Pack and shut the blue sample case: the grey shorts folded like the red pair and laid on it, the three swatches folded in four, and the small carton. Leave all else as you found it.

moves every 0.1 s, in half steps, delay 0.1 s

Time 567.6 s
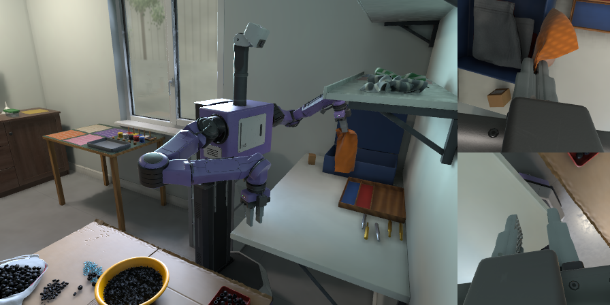C519 R527643461500600499413500451030e444586445 L661594608539592509450529419003e598589660

hold
hold
hold
hold
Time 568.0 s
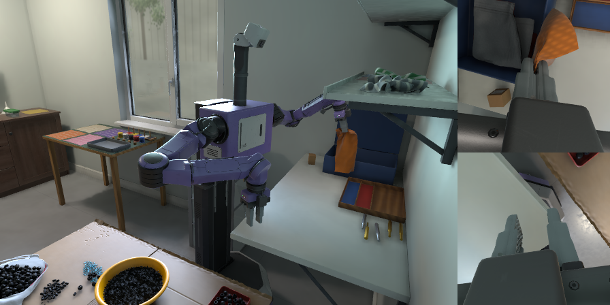C519 R527643461500600499413500451030e444586445 L661594608539592509450529419003e598589660

hold
hold
hold
hold
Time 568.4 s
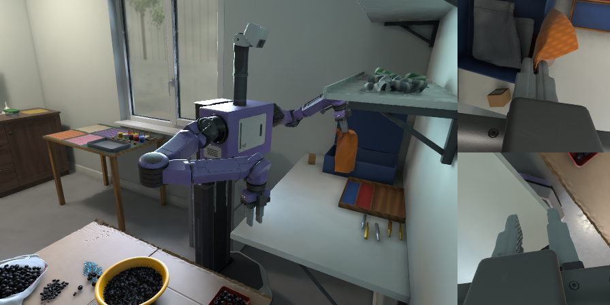C519 R527643461500600499413500451030e444586445 L661594608539592509450529419003e598589660

hold
Le495486505
Le489474513
Le486464516
Le486462516
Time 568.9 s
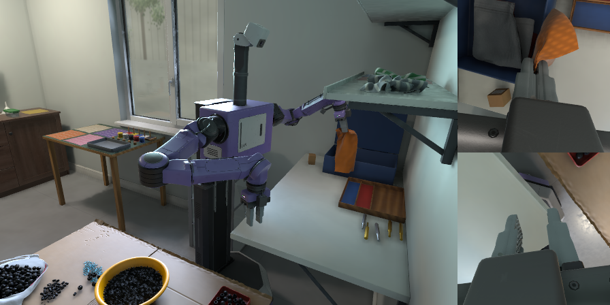C519 R527643461500600499413500451030e444585445 L661594608538592509450529419003e597587661

Le487464514
Le485464514
Le487462512
Le485460513
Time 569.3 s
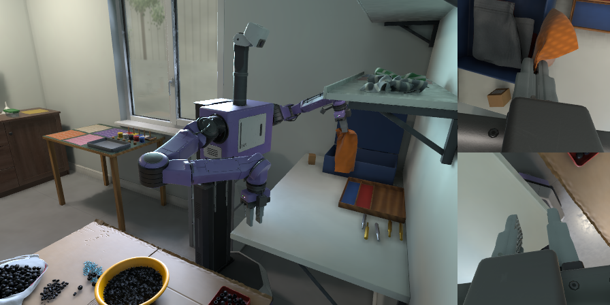C519 R527643461500600499413500451030e444585445 L661594608539592509450529419003e594581663

Le485462513
Re500500500 Le484460511
Le482458509
Le483456507
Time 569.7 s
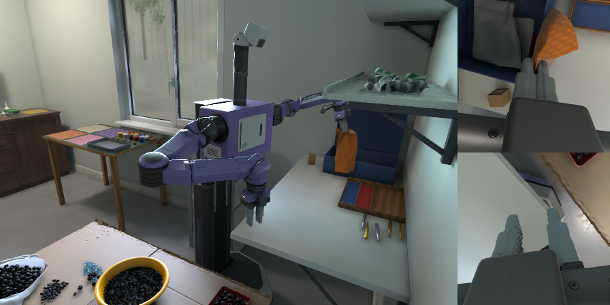C519 R526643461500600499413500451030e444585445 L661594608539592509450529419003e592573665

Le481454507
Le485460504
hold
L500498500498502501500
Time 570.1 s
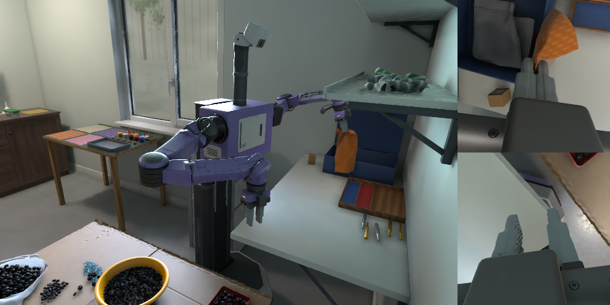C519 R526643461500600499413500451030e444585445 L661594609539592509450530419003e589566666

L500500500
hold
hold
hold
L510508520501498502500
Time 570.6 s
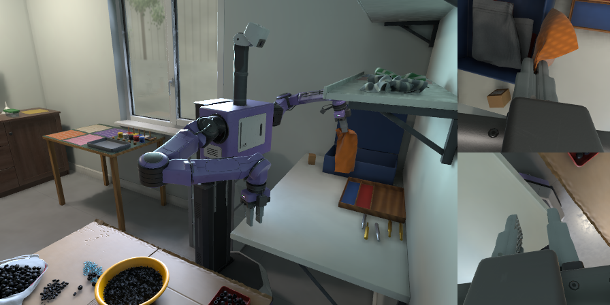C519 R527643462500600499413500451030e444585445 L661594609538592508449529419003e588565667

L521516540501498504500
L531522558502498506500
L531522560502498506500
L531522560504498505500
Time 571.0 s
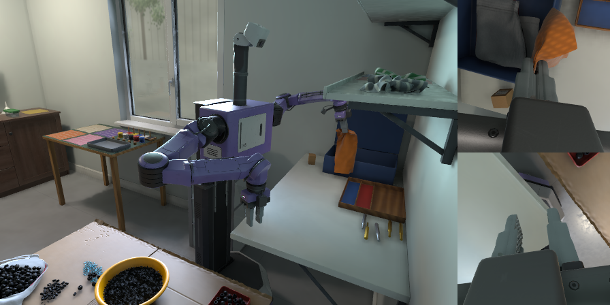C519 R526643461500600499413500451030e444585445 L663596613537592509449528419003e587565667

L531524558504498505500
L529532554504498505500
L528538550505496505500
L527544544
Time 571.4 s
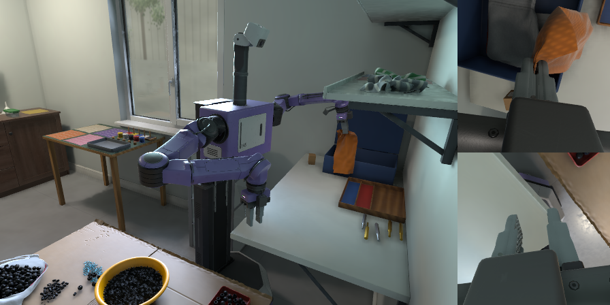C519 R526643461500600499413500451030e444585445 L669601624533594511449528419003e586566668

L527546544505498505500
L526546543505498505500
L524546543505498505500
L523544539507498502500
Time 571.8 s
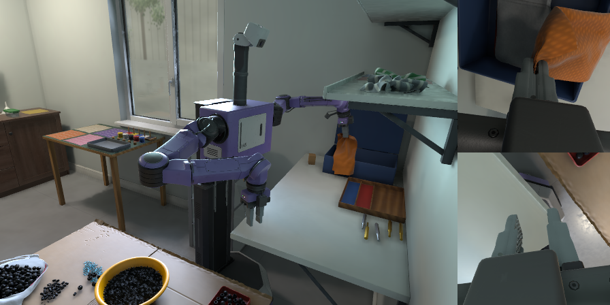C519 R526643461500600499413500451030e444585445 L674609633530594515449529419003e587567668

L520542536507498502500
L519542532507498502500
L519542532507498502500
L519542532507498502500
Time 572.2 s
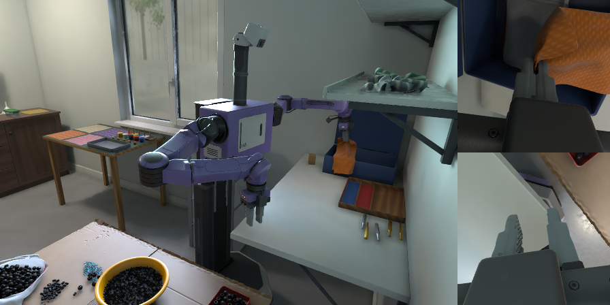C519 R527643462500600499413500451030e444585445 L678617639527594519450531419003e588567667

L517538531
L512526522
L505512509502500499500
L501502502
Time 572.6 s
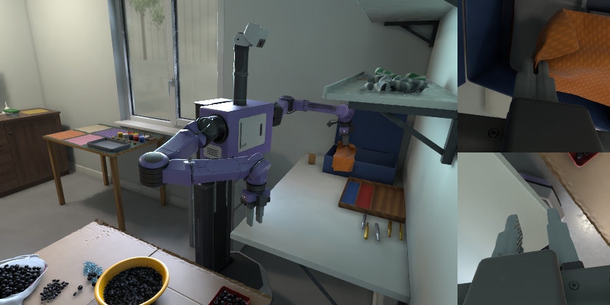C519 R527643461500600499413500451030e444585445 L681624645526594522450532420003e590568666

hold
hold
hold
hold
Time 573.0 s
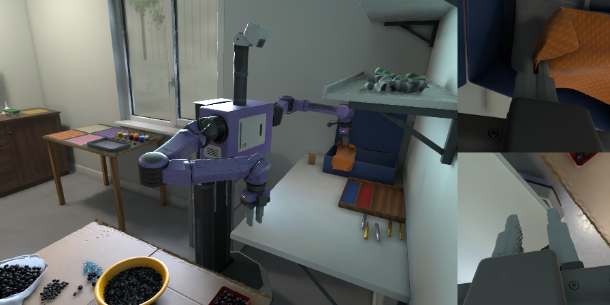C519 R526643461500600499413500451030e444585445 L681624645526594522450533420003e590568666

hold
L506508513502500499500
L511518526504498501500
L516524535506498500500
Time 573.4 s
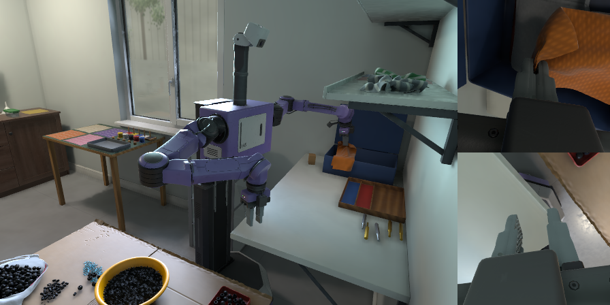C519 R526643461500600499413500451030e444585445 L681624645526594523450533420003e590568666

L518526536506498500500
L518524536506500500500
L516524537508500500500
L518516534508498498500
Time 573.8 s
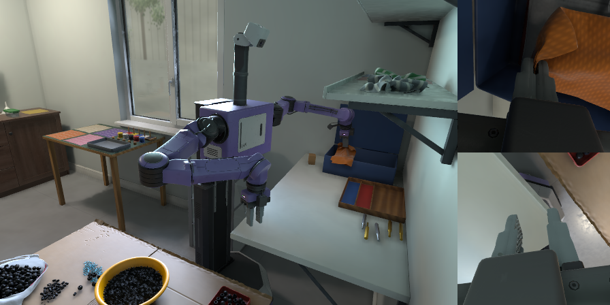C519 R527643462500600499413500451030e444585445 L684629652525593526451536421003e592569665

L517510533
L519502530505498496500
L517502531506500498500
L517502531508500498500
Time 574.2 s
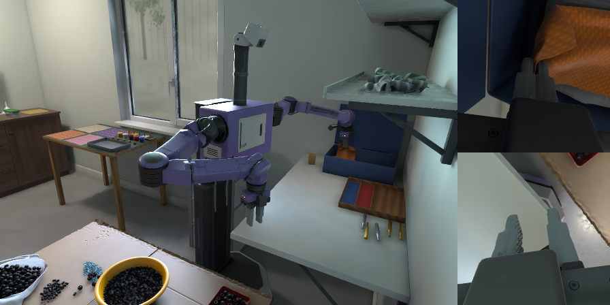C519 R527643461500600499413500451030e444585445 L688631658526592530452539422003e594569664

L516500529
L515488523
L508476514502500499500
L505466509
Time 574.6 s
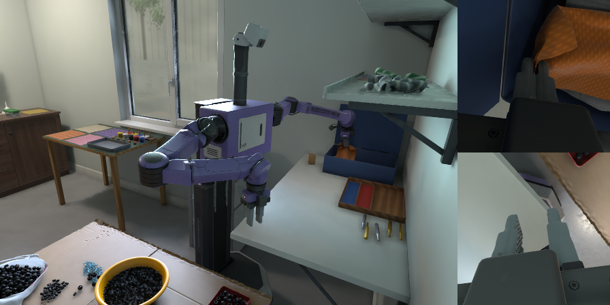C519 R527643461500600499413500451030e444585445 L690632662527591533452542423003e595569664

L504464505
L504464505
L501464504
L501464502
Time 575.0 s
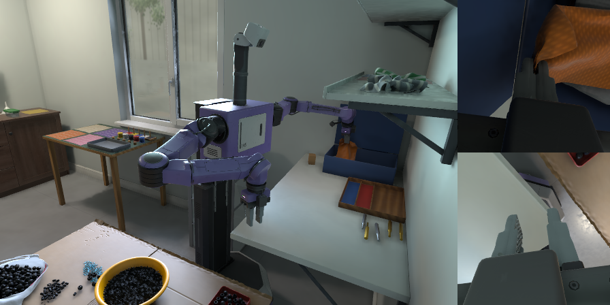C519 R526643461500600499413500451030e444585445 L691625664527590533452543423003e595569664

L500464500
L499474498
hold
L500498500
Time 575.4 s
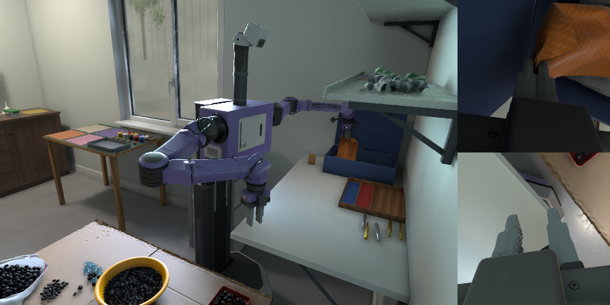C519 R526643461500600499413500451030e444585445 L691619664527590533452543423003e595569664

hold
hold
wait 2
L499510498
L499522496
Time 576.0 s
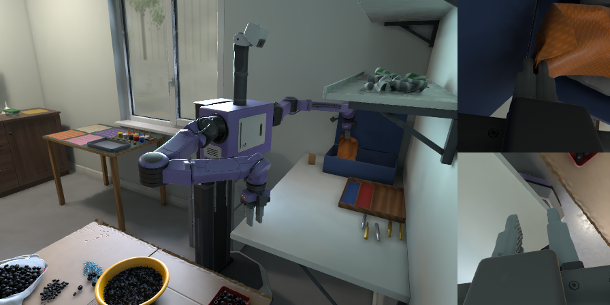C519 R527643461500600499413500451030e444585445 L691619664527590533452543423003e595569664

L498532494
L498534492
L494528485498500501500
L487522477494500502500
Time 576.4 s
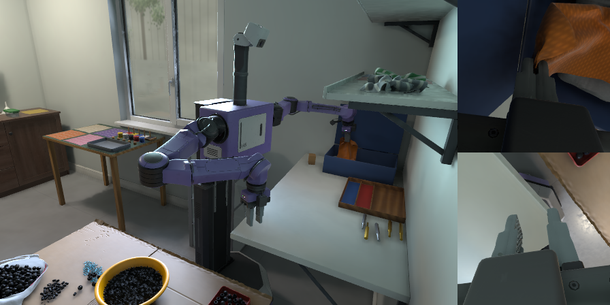C519 R527643462500600499413500451030e444585445 L691624663527590533452543423003e595569664

L481516470493500504500
L479514468491500505500
L477516463491500507500
L477520461489500507500
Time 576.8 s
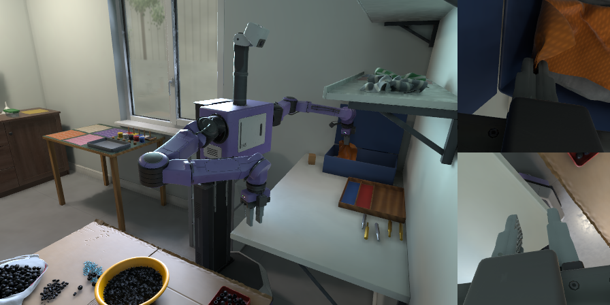C519 R526643461500600499413500451030e444585445 L688627658525592530451538422003e594569664

L475522455488500508500
L473522456488500508500
L473522456488500510500
L474524459491500511500
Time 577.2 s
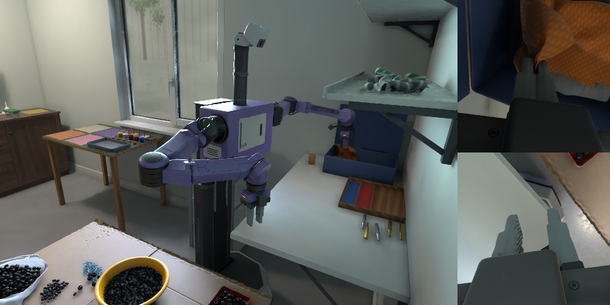C519 R527643461500600499413500451030e444585445 L684631650521595523450531419003e594569664

L476528459489500511500
L477528461490498509500
L484518473491500507500
hold
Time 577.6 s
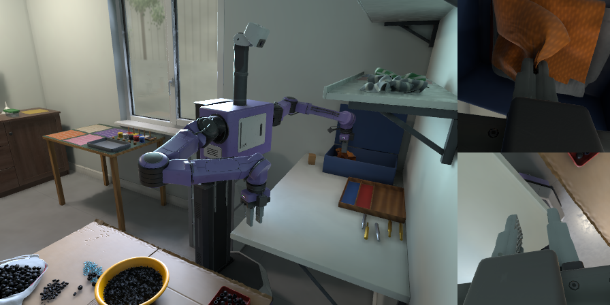C519 R527643461500600499413500451030e444585445 L680636644516597518449523418003e594569664

hold
L500500500
hold
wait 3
L498508492505500496500
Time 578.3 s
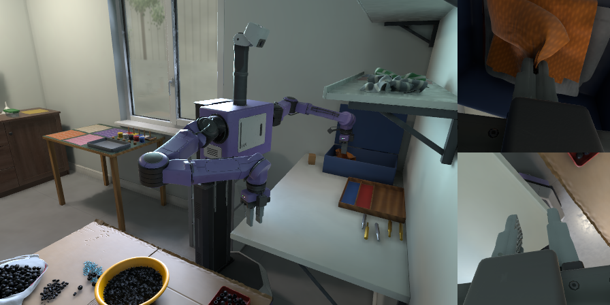C519 R527643461500600499413500451030e444585445 L679637642514598516448521417003e594570664

L498516484509500495500
L498522478512500492500
L499522475512500492500
L498522478512500492500
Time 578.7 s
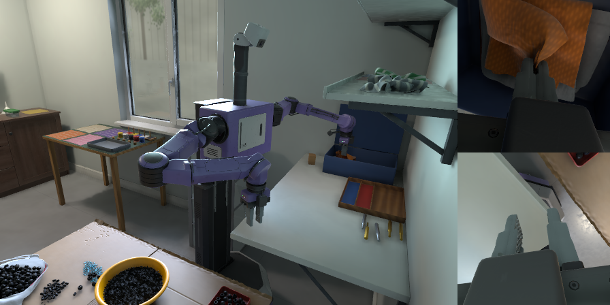C519 R527643461500600499413500451030e444585445 L679639640517596521449527418003e595570664

L497522480511500493500
L496520485511500493500
L496518485510500491500
L497512490
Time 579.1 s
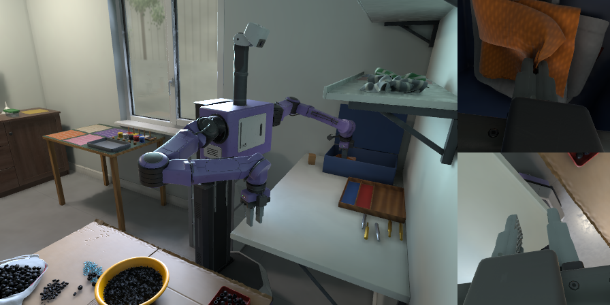C519 R527643461500600499413500451030e444585445 L679643636521594528450535421003e597570662

L498506494
hold
hold
L499500498501500502506
L496498495499500502513
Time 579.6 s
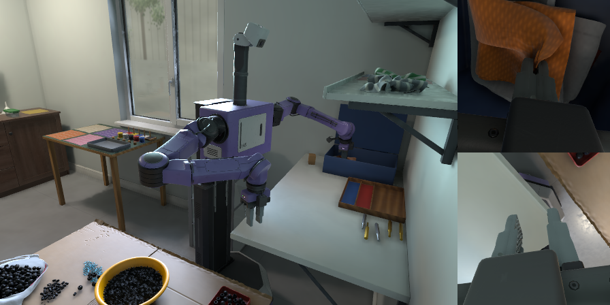C519 R527643461500600499413500451030e444585445 L678644635523593530451538421003e598570662

L496498493
L496498493496500501508
L496498493497500503500
L495498491497500503500
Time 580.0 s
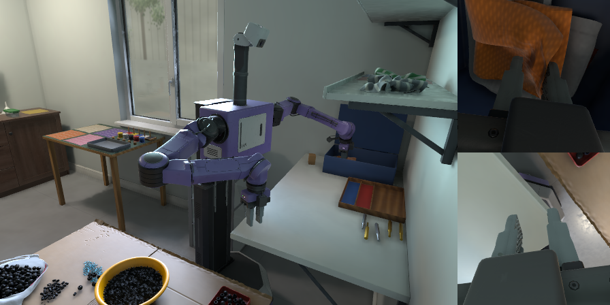C519 R527643461500600499413500451030e444585445 L678644634522593529451536421024e598570662

L492500488495500504500
L489502482491500505500
L486502479489500507500
L487502477489500507500
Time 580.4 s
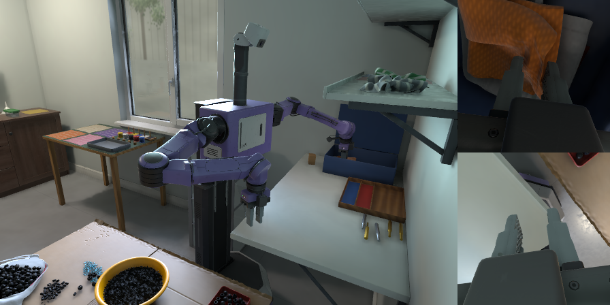C519 R527643461500600499413500451030e444585445 L677644632520594526450533420024e598570662

L487504477489500507500
L488500478488500508503
L487482485488500508500
L490460492488500508500
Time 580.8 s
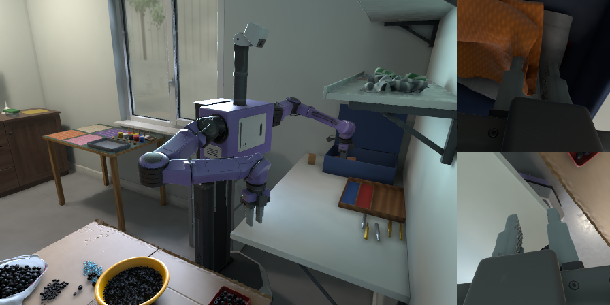C519 R527643461500600499413500451030e444585445 L674645628516597520449525418028e598570662

L491446498488500508503
L491440505488500508508
L493432521489500505500
L496424538492500502505
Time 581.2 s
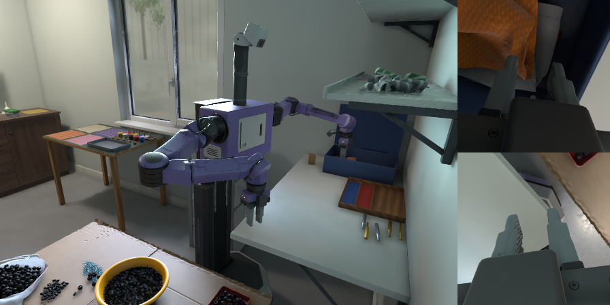C519 R526643461500600499413500451030e444585445 L673637627512599512448516416035e595570664

L496418555492500500500
L496420555493500498500
L497444540
hold
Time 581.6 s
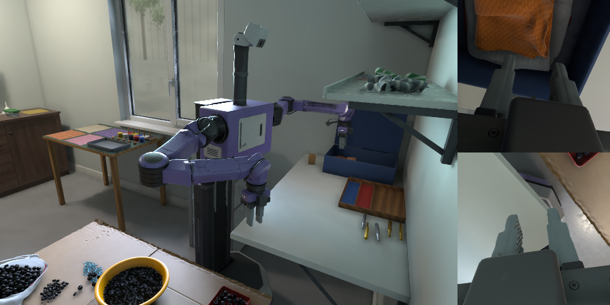C519 R527643461500600499413500451030e444585445 L672623635511599506447511416040e589569667

hold
hold
hold
L532510495498500499490
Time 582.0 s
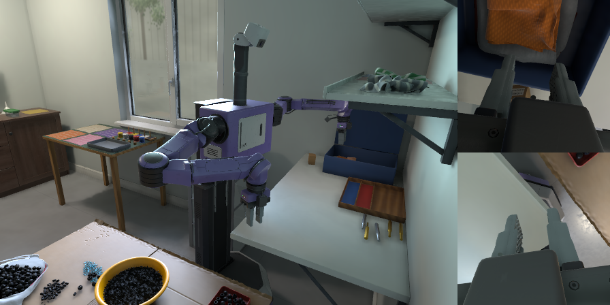C519 R527643461500600499413500451030e444585445 L672619637512599506448511416040e588569667

L566518490497500497480
L594528487
L600530485499502496490
L598530485498502494500
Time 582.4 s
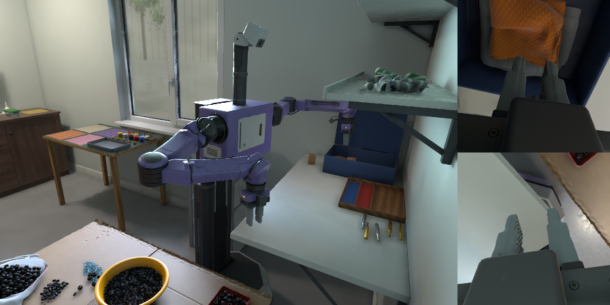C519 R526643462500600499413500451030e444585445 L680622636513599504448511415020e595570664

L596528486498500492500
L589538484498500492500
L584550481498500494496
L579560478
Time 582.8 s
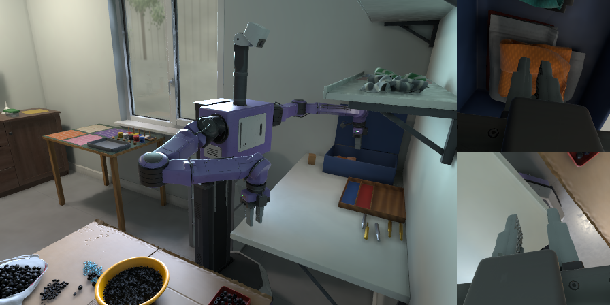C519 R526643462500600499413500451030e444585445 L697627634515599503448511415010e608572654

L577562477500500494495
L577562477
L573560478500500494500
L553558483
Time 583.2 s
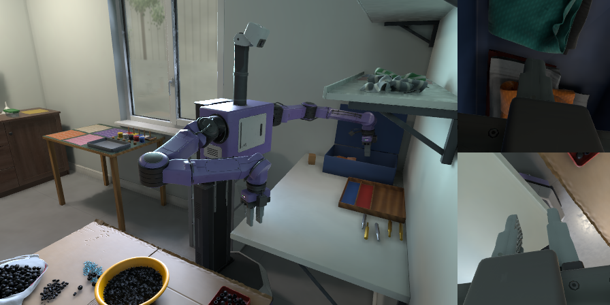C519 R527643461500600499413500451030e444585445 L711638630518598502448511416000e619574642

L532556487501500496500
L515556494
L509552495
L504544491
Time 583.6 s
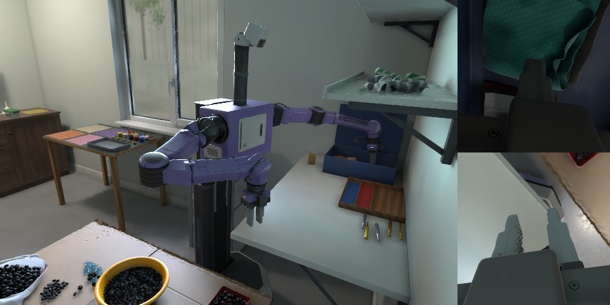C519 R527643461500600499413500451030e444585445 L718648628519598502448512416000e625578631

L496536485
L489520476498500501500
L482510474496500501500
L481500468495500504500e492500517
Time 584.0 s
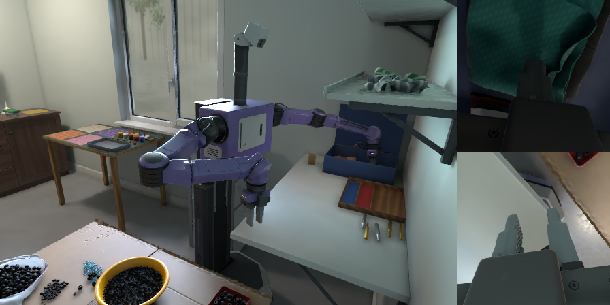C519 R527643461500600499413500451030e444585445 L718655625520598502448512416000e626581628

L480500466e492502517
L482500466495500504500
L483500467495500504500
L483500469495502504500
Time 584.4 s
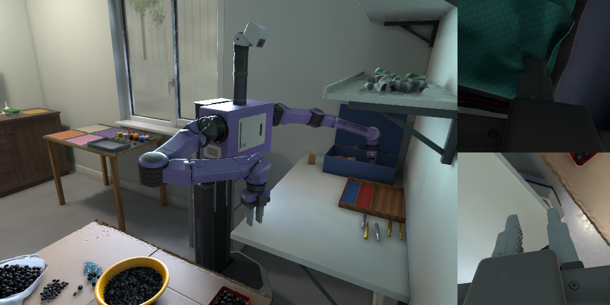C519 R526643462500600499413500451030e444585445 L715655620518598500448510415000e625580631

L484496471495500504500
L489484476496500501500
L495470483
L499460488498500499500
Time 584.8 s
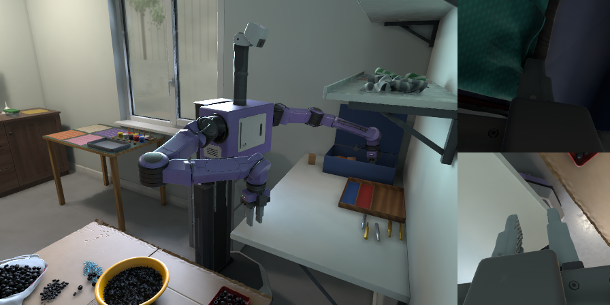C519 R527643461500600499413500451030e444585445 L712655614516599497448506415000e624580633

L500458492498500499500
L498470494
hold
hold
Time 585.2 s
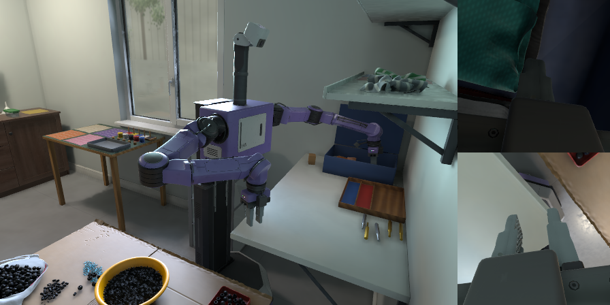C519 R526643461500600499413500451030e444585445 L712648612517598496448505415000e623577635

hold
hold
hold
L517498510503500497500
L535496521507500494500
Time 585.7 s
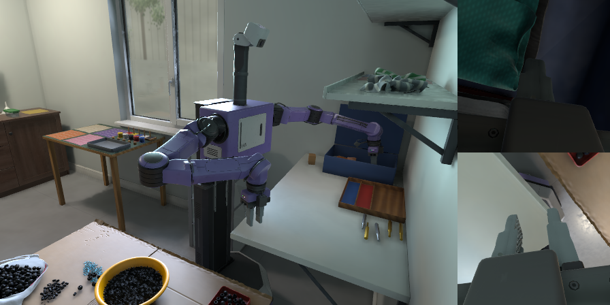C519 R527643461500600499413500451030e444585445 L712648612517598496448505415000e623577635

L550494530508500492500
L553498533508502492500
L551514534506502492500
L542532532507500494500
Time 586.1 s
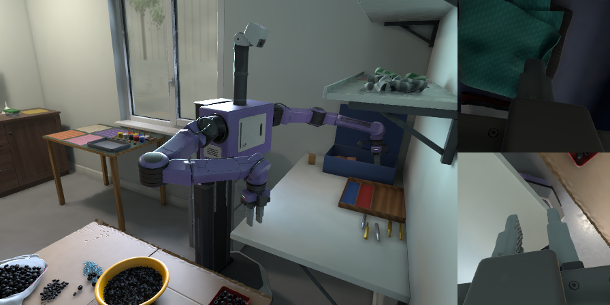C519 R527643461500600499413500451030e444585445 L720647617521598500447511416000e626578629

L526544520503500497500
L509542502500500500500
L494528485496500501500
L487512475496500501500
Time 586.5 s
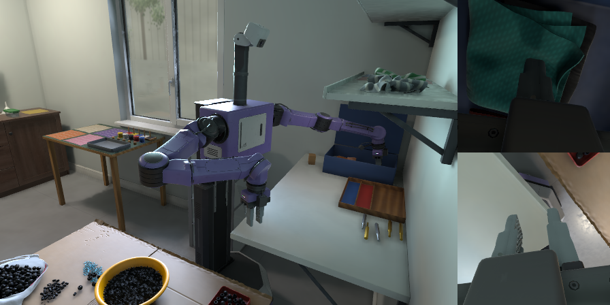C519 R527643461500600499413500451030e444585445 L725654620522597501447513416000e630584615

L484502471495498504500
L483500469495500504500
L485500467495500504500
L485500467495500504500
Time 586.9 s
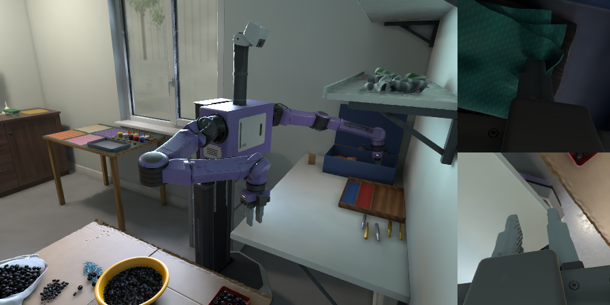C519 R526643462500600499413500451030e444585445 L722655615521598498447509415000e629583619

L483498467495500504500
L482496472495500504500
L484484480497500503500
L489470489e494492522
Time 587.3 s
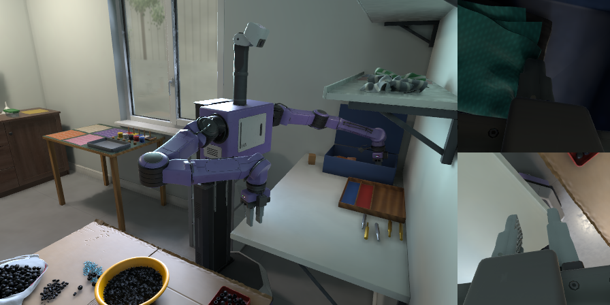C519 R527643462500600499413500451030e444585445 L719654609519598495447506415000e628581623

L490458494499500504500
L487452499499500504513
L477444513501498504500
L464434527505498503513
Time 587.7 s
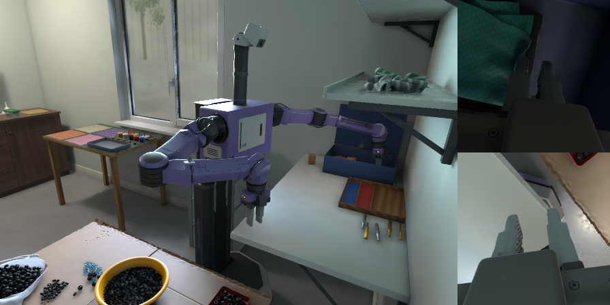C519 R527643461500600499413500451030e444585445 L717647609517598494447504415013e627579627

L454428538507496502500
L451424541507496502514
L451424541507496502500
L454428538507496502500
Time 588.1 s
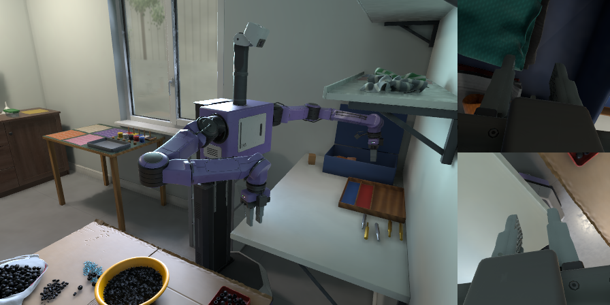C519 R526643462500600499413500451030e444585445 L709635615516599499449507414040e621574639

L468450526505498503500
hold
hold
hold
